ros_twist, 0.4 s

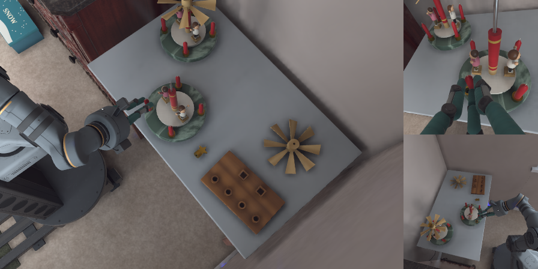R 442 -248 119, 74 22 -64, 56 -73 39, 17. Camera 323 -652 1051, 20 23 -95, 77 -63 0

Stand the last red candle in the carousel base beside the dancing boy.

twist: {linear: {x: 0.024, y: 0.043, z: -0.045}, angular: {x: -0.01, y: 0.00, z: 0.08}}
gripper: {position: 0.011}
